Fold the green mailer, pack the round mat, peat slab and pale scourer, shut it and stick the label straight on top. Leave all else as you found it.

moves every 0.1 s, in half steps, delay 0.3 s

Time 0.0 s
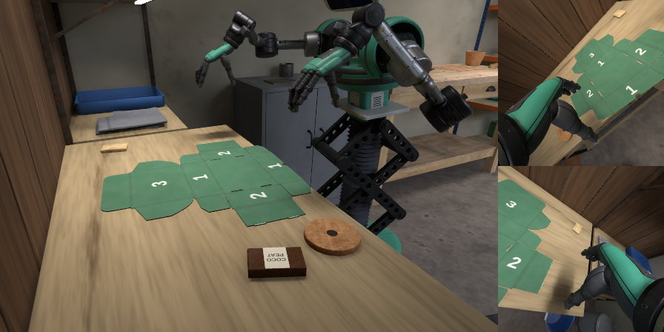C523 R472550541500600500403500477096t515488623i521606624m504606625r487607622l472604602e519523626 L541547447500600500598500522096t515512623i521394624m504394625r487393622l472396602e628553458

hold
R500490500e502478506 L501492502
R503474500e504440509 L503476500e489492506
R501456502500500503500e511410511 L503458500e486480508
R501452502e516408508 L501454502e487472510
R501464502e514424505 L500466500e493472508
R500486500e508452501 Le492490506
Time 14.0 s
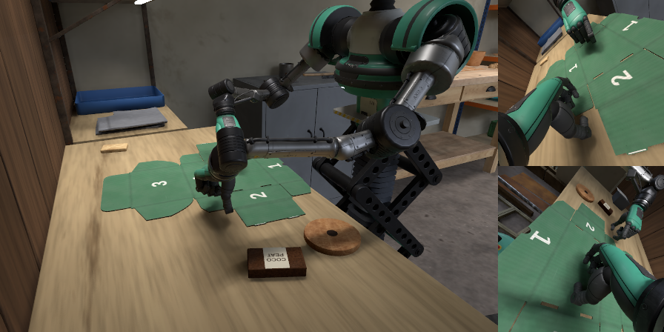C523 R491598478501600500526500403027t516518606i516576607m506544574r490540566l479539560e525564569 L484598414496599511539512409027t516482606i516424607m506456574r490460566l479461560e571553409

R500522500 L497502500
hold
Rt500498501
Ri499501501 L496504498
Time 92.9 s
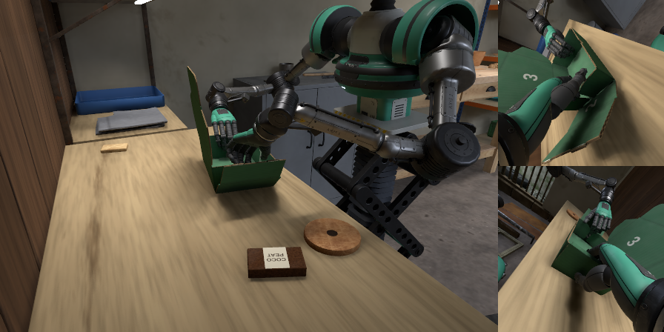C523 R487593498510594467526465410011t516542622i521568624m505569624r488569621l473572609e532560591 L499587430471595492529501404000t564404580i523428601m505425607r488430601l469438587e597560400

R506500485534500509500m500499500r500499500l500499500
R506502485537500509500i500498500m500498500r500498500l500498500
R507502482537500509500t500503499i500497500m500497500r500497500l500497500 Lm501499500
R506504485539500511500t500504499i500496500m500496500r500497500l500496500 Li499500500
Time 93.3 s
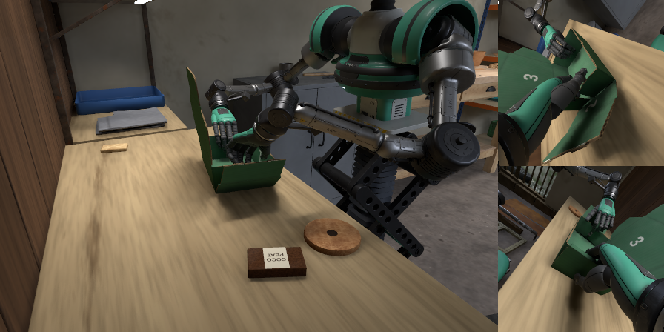C523 R487593497507596475527474407015t516539623i521569625m505569624r488570621l473573609e530559590 L499587431471595492530501404000t564404580i523428601m504426607r488430601l469438587e597560400

R506504485539500511500m500496500
R506504485536500510500t501507498i500497500
R504506489525500506500t501509497i500497499m500497499
Rt501511496 Li501500501
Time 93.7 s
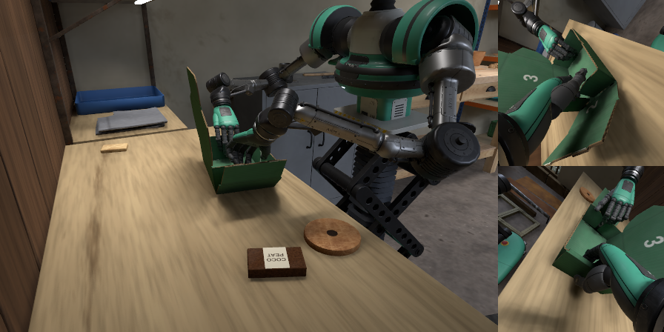C523 R488594496500600500528500404015t515537623i521567625m505567624r488567621l473570609e524556585 L499587430471595492529501404000t564404580i523428601m505425607r488430601l469438587e596560400

R502504499t501512496m500498500
Rt502513496
Rt502514495i500497500
R502504499500500500500t501510497i500498500m500500501r500497500l499496500
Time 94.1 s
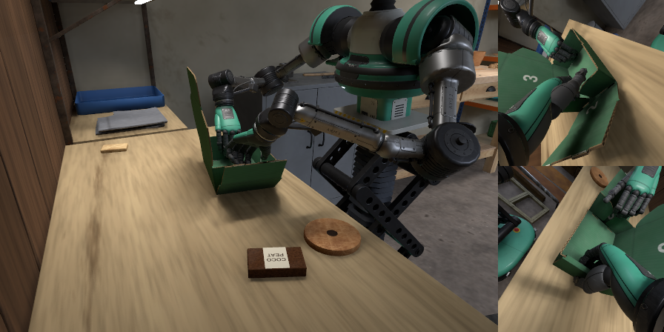C523 R488594495495598517527518405015t515535624i521565624m505565624r488566621l473569609e520554580 L499587430471595492529501404000t564404580i522428601m505425606r488430601l469438587e597560400

R501506502t502518493i499492498m500497499
R499506506t503527488i499487496m500494498 Lm499500501
R499506508r500497499
Rm500494498r500496499
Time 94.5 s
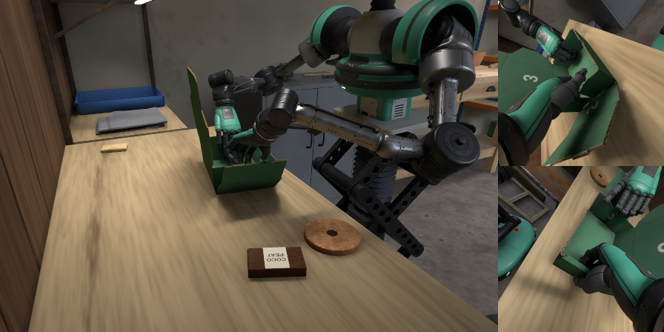C523 R488594495495598517527518405015t515535624i521565625m505566625r488565621l472566609e520554580 L499587430471595492530501404000t564404580i523428601m505425606r488430601l469438587e596560400

R500504503t503523490i500488496m500494498
R500502500496500498500t503520491m500494498r500497499l500499500
R500502503489500496500t503520491e507498515 Li500499501
R498500504482500493500i499489497
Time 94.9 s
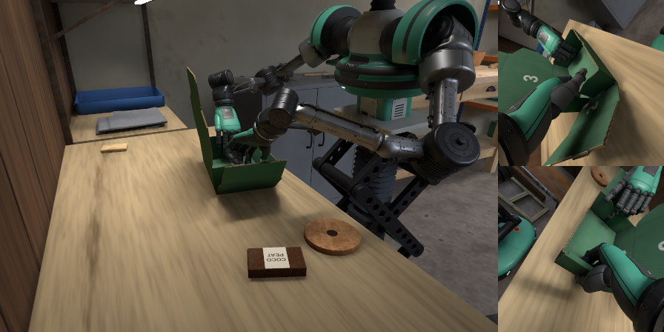C523 R488594496495598517527518405007t515541622i521562624m504563623r487563621l472565609e520554581 L499587431471595492530501404000t564404580i523428601m504426607r488430601l469438587e597560400

R498498507478500494500m500494498l500499500
R498498507475502494500i500488496 Lm501499501
R498496507475502494500
R496496505475500494500
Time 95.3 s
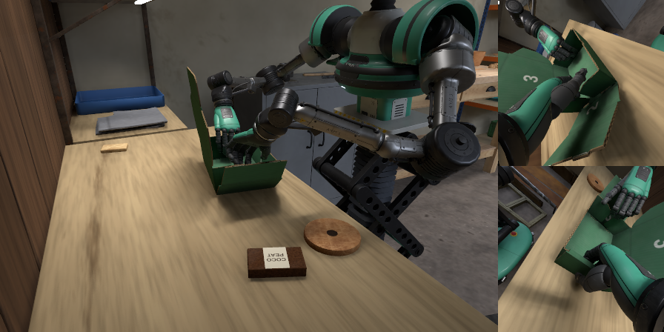C523 R488594496498600509528509404005t515543622i521562624m504563624r487562621l472564609e521554583 L499587430471595492529501404000t564404580i523428601m504425607r488430601l469438587e597560400

R496498505475500494500t502518492i499486495m500492497r501496499l501498500 Li500499500
R496498505478500494500
R498498507482502496500
R498498504488502497500t502517493l500496499
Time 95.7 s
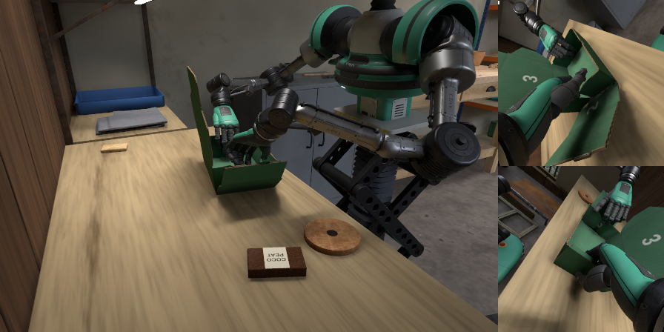C523 R488593496502600492528491404004t515544621i522562625m504563624r487563621l472564609e525555588 L499587430471595492530501404000t564404580i523428601m505425607r488430601l469438587e597560400

hold
Lm500499500
hold
hold
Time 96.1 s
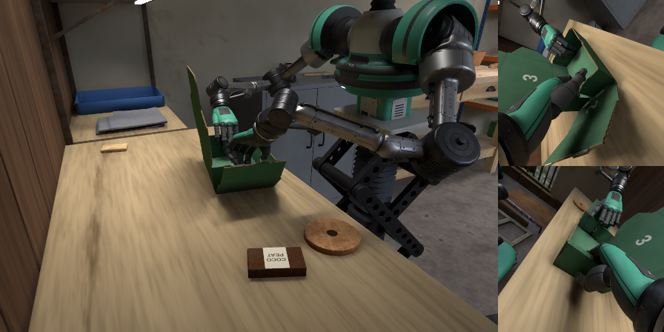C523 R488593497506598481527481406004t515543622i521561624m504562624r488563621l472564610e528557590 L498587430470595492530501404000t564404580i522427601m505425607r488430601l469438587e597560400

R500498497508502504500 L500482500i501500501
R502500496519504505500 L502460499500500497500m499500501
R504502495525502506500 L503436498507502490500
R505504496525502506500 L508428497515504481500i500501500m500501500
R505502496522500506500 L509424496520504477500i499501499
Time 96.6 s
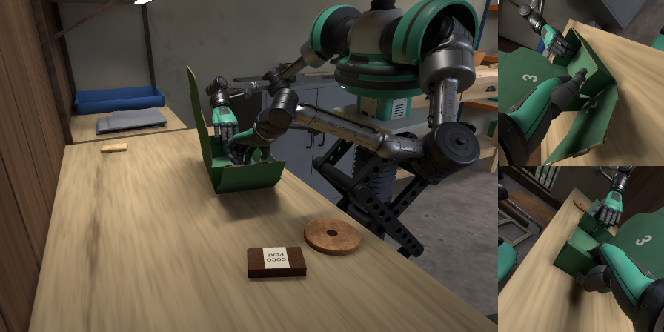C523 R487593497505599484528483405004t515543622i521561625m504562624r488562621l472564609e528557590 L499586430471595492529501404000t564404580i523427601m505424607r488430601l469438587e596560400

R502502496519500505500 L509426496522504476500
L509426496521504474500
L508430497519506475500
L506454498512504483500
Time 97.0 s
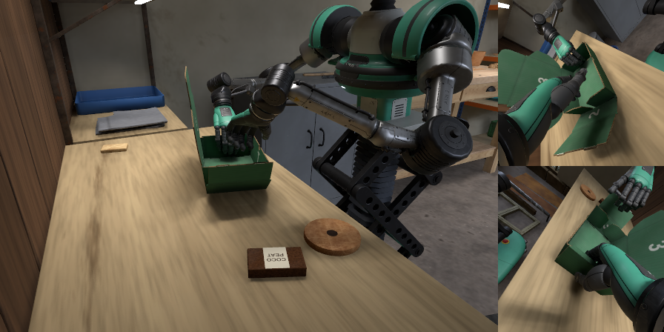C523 R488594497500600500527500404004t516543622i521562625m504561624r488561621l472561609e524555587 L500573430481598501528506404000t564404580i523428601m505425607r488430601l469438587e590555399

hold
hold
hold
Rt500518492i499485494m501493497 Lt502502502i500499503
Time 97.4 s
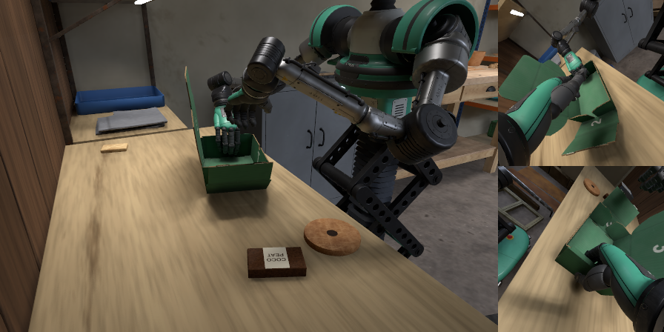C523 R488594497499600505527505404004t516543622i521562625m504561624r488560620l472561609e523554585 L502560430496599513526514405000t564404580i522428601m505425607r488430601l469438587e582550399

Lt511521514i500493514m500496504r500499503l500500501
Lt506553533i499480523m500487512r500491511l501496509
Lt478580541i499471518m499476516r500477518l503481518
Lt443585528i499476507m499476512r500470516l503466515
Lt451556512m499485505r500475508l502465504
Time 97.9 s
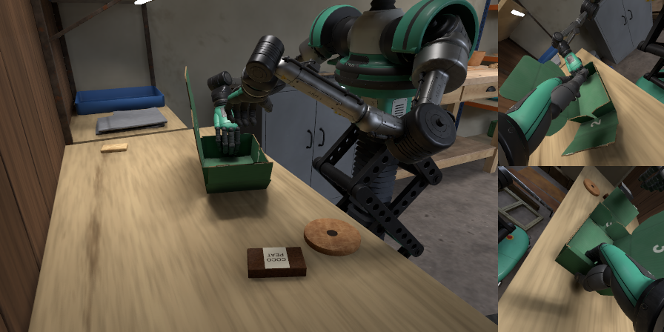C523 R488594497499600505527505404004t516542622i521562624m504561624r488560620l472561609e523554585 L502560430497599514527514405000t568409584i522426607m505424608r488430602l469438587e582550399

Lt468528499m500492502
Lt490511497m500496500r500495500
Lt494505498m500498500
Ll501499500
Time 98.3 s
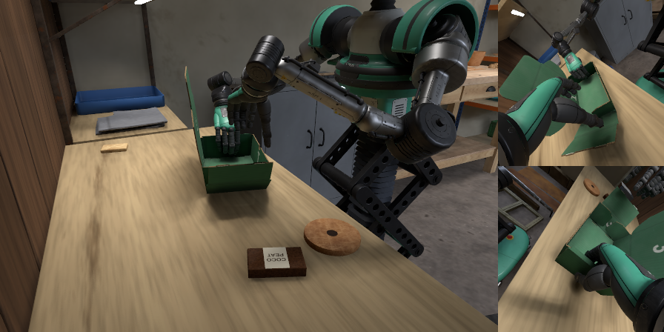C523 R488594497499600505527505404004t516542622i520562624m505561624r488560620l472561609e523554585 L502560430497599514527514405082t536494626i521396624m504399625r488402621l472409606e582550399

hold
hold
hold
hold
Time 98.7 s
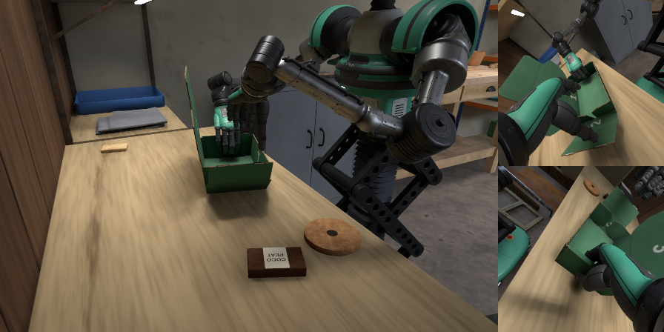C523 R488594497499600505527505404004t516542622i520562624m505561624r488560620l472561609e523554585 L502560430497599514527514405096t516512623i521394624m504394625r488393622l472396602e582550399

hold
Rt499517493m500493497
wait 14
L500504470503502500500t500492501i500507501m500503500r500503500l500502501
L498510438504504502500t500486501i500513501m500509500r500508500l500506503
R500502500m501492496r499500500 L498514418504506502500t500483501i500515501m500512500r500511500l500508504
L498514421504506502500t499486500i500513500m500512500r500511500
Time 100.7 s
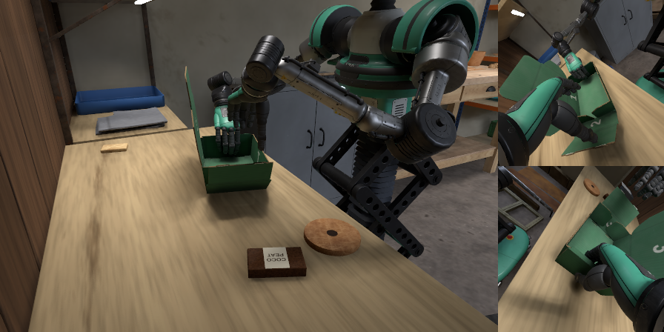C523 R488594497499600505527505404004t515542623i520561624m504561624r488560620l472561609e523554585 L502560430497599514527514405096t515512623i521394624m504394625r488393622l472396602e582550399

L499512423503506500500t499487500i500513500m500512500r500511500l500505502
L497514424503506500500t500494500i500505500m500512500r500511500l500507503e492470486
L500518427506506501500t500495500i500505500m500511500r500511500l500512503e490470487
L499524433507506502500t501493500i500504500m500501500r500508500l501512502e487474493
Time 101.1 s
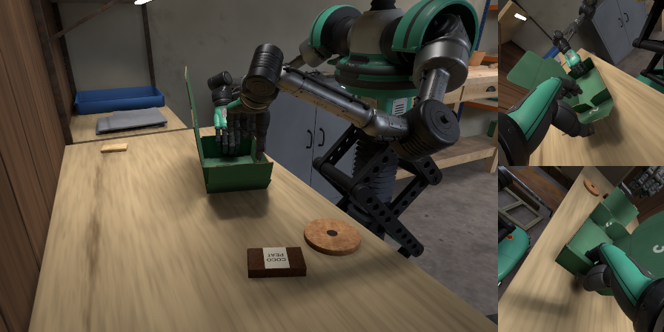C523 R488594497499600505527505404004t515542623i520561624m505560623r487560620l472561609e523554585 L502562417496598517523517404071t515495624i521411625m504406625r488405622l472403606e582548397

L499534446510506503500t500499500i500502500m500501500r500501500l501502500
L497546457512504503500t500497500i500502500m500502500r500502500l500502499
L499560473517502502500t500488498i500507499m500507499
L500564487521500504500t500501500i500501500m500501500
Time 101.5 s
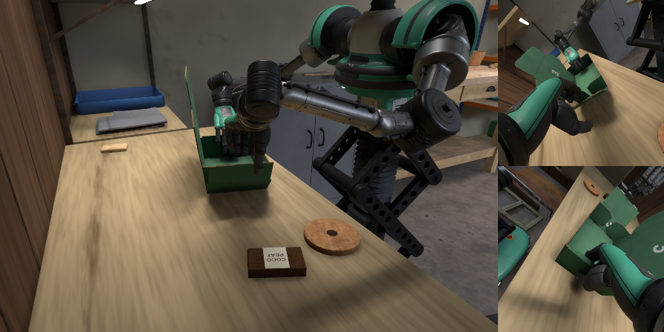C523 R488594497499600505527505404004t515542623i520561624m505560623r487560620l472561609e523554585 L502566402496598521519521404052t515486624i521420625m504418625r488418622l472416610e580543395

L496540521524500505500i500498500m500501500
L490506550525500506500m500499500
L489484561521500504500
L491478557514500502500
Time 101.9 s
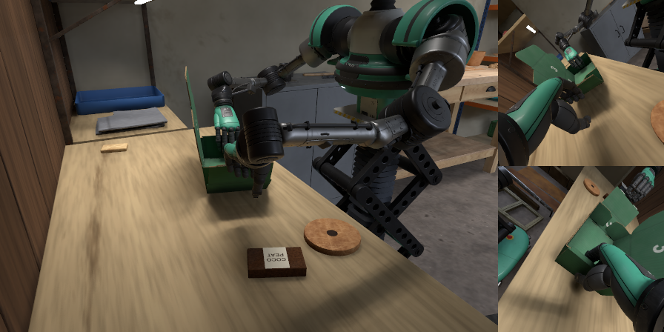C523 R488594497499600505527505404004t515542623i520561624m505560623r487560620l472561609e523554585 L502577396495594532517533407040t515478623i521425625m504422625r488420622l472418609e576542397

L491472557
L490466563
Rt499517493r501499500 L490468566497500500500
L488470567494500499500
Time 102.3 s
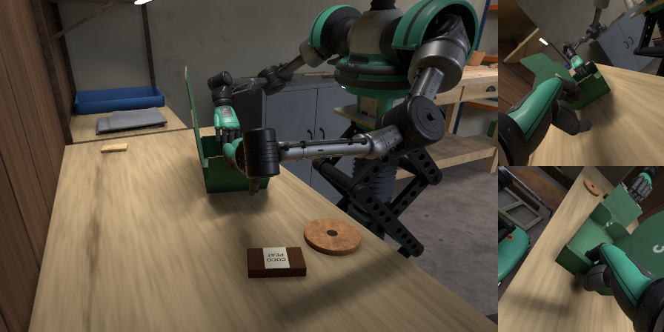C523 R488594497499600505527505404004t515542623i520561624m505560623r487560620l472561609e523554585 L500576407492589545516546413050t515486624i521421625m504421625r488420622l472418609e577548400

L490476566493500498500
L490484566493500498500e501508504
L490494566494500499500m500499501
L489504564493500500500
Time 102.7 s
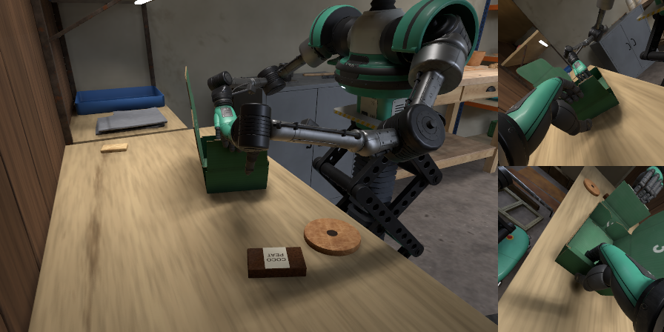C523 R488594497499600505527505404004t515542623i520561624m505560623r488560620l472561609e523554585 L498570418492589545515545412050t515486624i521421625m504421625r488420622l472418609e579551402

L489518559492500499500
L490528550489500499500
L492540539490500497500
L495546529489500499500
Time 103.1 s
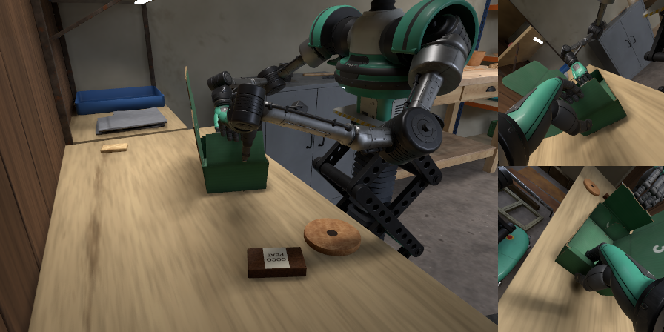C523 R488594497499600505527505404004t515542623i520561624m505560623r488560621l472561609e523554585 L496568432493592539516540410050t515486624i521421625m504421625r488420622l472418609e578553403

L497544520489500499500
L499534511486500498500
L498528507483500498500m500501500
L498526504480500497500
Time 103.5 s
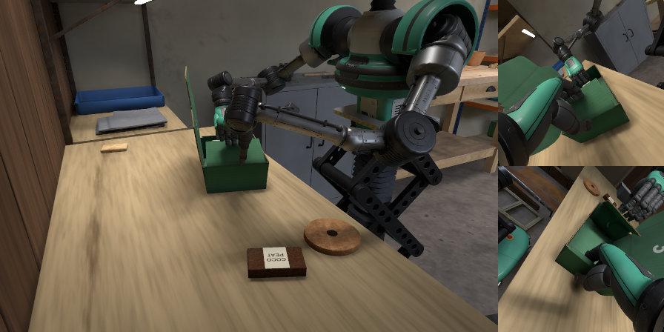C523 R488594497499600505527505404004t515542623i520561624m505560623r488560621l472561609e523554585 L494575441494594533516533407051t515486624i521421625m504420626r488420622l472418609e578556406

L498526504478498497500
L500526503476498495500
L498528504476500495500m500501500
L498528504479500496500
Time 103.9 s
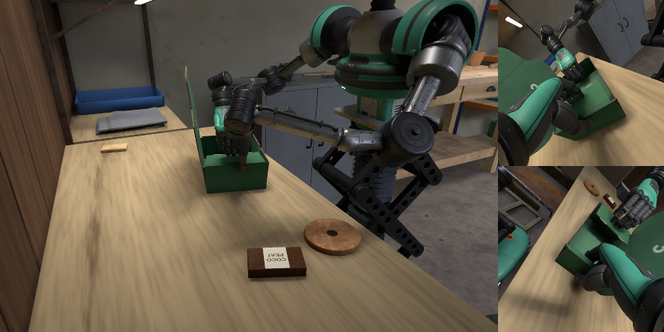C523 R488594497499600505527505404004t515542623i520561624m505560623r488560621l472561609e523554585 L494581442496597522516523404051t515486624i521421625m504420625r488420622l472418609e577556407

L500520503
hold
hold
hold
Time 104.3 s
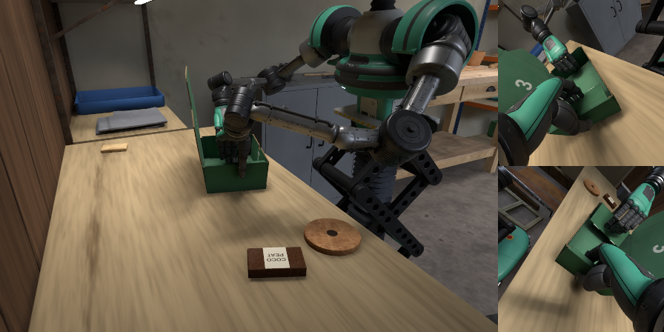C523 R488594497499600505527505404004t515542623i520561624m505560623r488560621l472561609e523554585 L494587442499600507517507402050t515486624i521421625m504421625r488420622l472418609e576555407

L502506499493500498500t500495500i500505500r500505500l500507500
Rr500498500 L503512498488500497500m499500500
L505514496482502496500t500495500i500499500m500499500r500505500l500506500
L502514496480502497500t500496500i500498500m500499500r500505500l500506500
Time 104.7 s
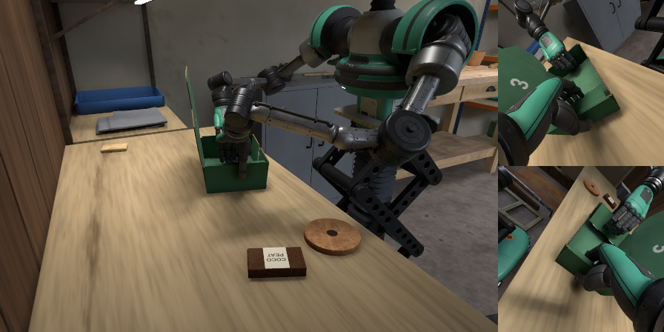C523 R488594497499600505527505404004t515542623i520561624m505560623r488560621l472561609e523554585 L494588442499600506518506402050t515486624i521421625m504420625r488420622l472418609e576556407

L502514496482500499500t500496500r500502500l500506500
Rr500497499 L500516497483500498500r500500499l500506500
L501514494488500497500t500497500r500499500l500505500
L499512496490500497500t500497500l500505500
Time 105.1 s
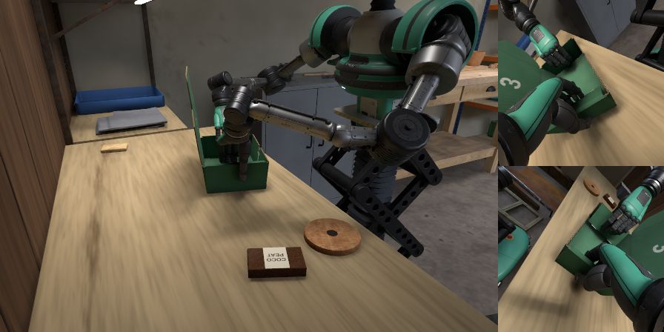C523 R488594497499600505527505404004t515542623i520561624m505560623r488559621l472561609e523554585 L495590441501600495517495402045t515480624i521422625m504420625r488426622l472427609e575555407

L501508494492498499500t500497500l500505500
L501506494493500498500t500497500l500505500
L501504494496500498500t500497500l500499500
Lt500497500l501498500
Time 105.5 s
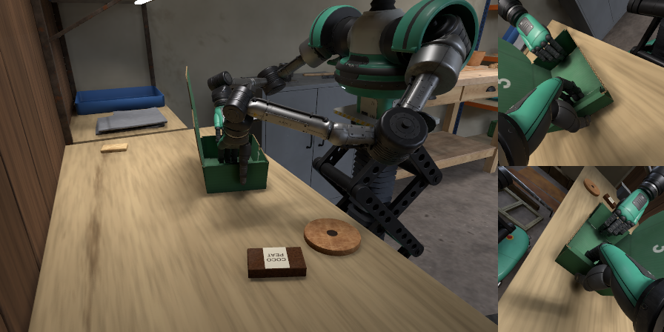C523 R488594497499600505527505404004t515542623i520561624m505560623r488559621l472561609e523554585 L495593440502599486517486402041t515477624i521421625m504420625r488425622l472434609e575554407

L500500497t499497500
Lt499497500
L500498497508500501500t500497500
L501498494515500503500t500497500
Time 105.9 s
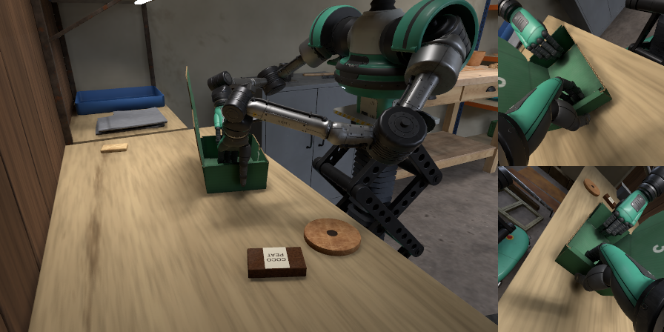C523 R488594497499600505527505404004t515542623i520561624m505560623r488559621l472561609e523554585 L495593439503598483517482403038t516473624i521421625m504420625r488426622l472434609e574554407

L502496493521500504500t500501500l500496500
L501496492524500505500t501491498i500506500m500503500r500502499l500491500
L500496493525498503500t502482494i500511499m500506499r500504499
L501496492525498503500t501486495i500508499m500504499r500503499
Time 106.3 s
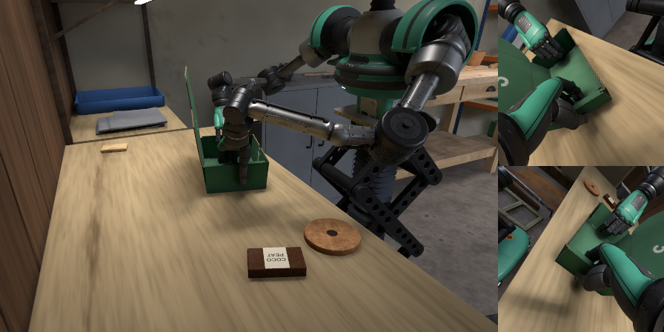C523 R488594497499600505527505404004t515542623i520561624m505560623r488559621l472561609e523554585 L495593439502599488517487402035t515470624i521421625m504420625r488425622l473433609e575554407

L502496493525500503500t501487496i500508499m500504499r500503500l500501500
Rt499518492m499494497 L501496494524502505500t501489497i500507499m500503500l500501500
L499498496521500504500t501490497i500508499r500502500
L500498497518500504500t501489496i499508498m500503500r500502500l500501500
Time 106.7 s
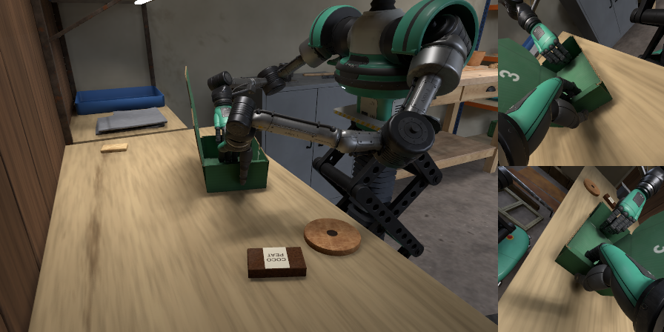C523 R488594497499600505527505404004t515541623i520561624m505560623r488559621l472561609e523554585 L495593438499600504518504402023t516463622i521427625m504424624r488427621l473425609e578556406

Lt501488495i499508498m500503499r500502500
Lt501487495i499509498m500503499r500502500
L500500503m500503500r500503499l500501500
Lt502486495i500510498m500503500r500503499
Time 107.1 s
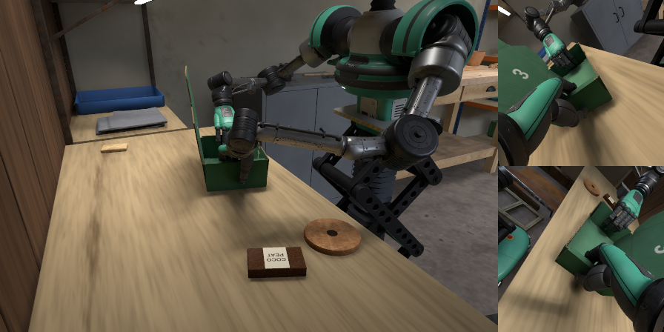C523 R488594497499600505527505404004t515541623i520561624m504560623r488558621l472561609e523554585 L495592437496598519517519403015t516459622i521430625m504428624r488429621l473426609e580558406

Lt502485494i500511497r500503499l500501500
Lt502484493i500511497m500503499l500501500
Lt502483493i500511497m500504499
Lt502482492i500511497r500502500l500501500
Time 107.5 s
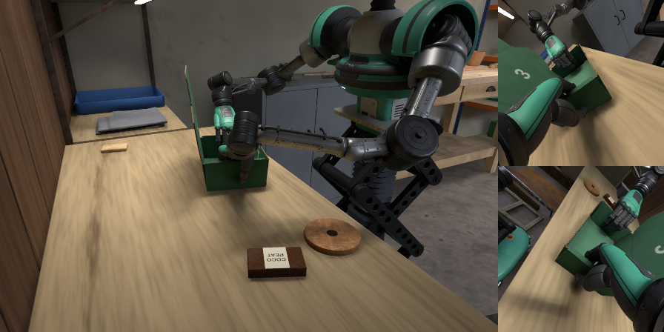C523 R488594497499600505527505404004t515541623i520561624m504560623r488558621l472561609e523554586 L495592437496598520517520404012t515458621i521432625m504430624r488430621l473427609e580558406

R500502500500500500500 Lr500502500l500501500
Lt502483492i499510497m500502499
L501502504503500500500m500502500r500502500l500501500
L500504503506500501500t502484493m500503500
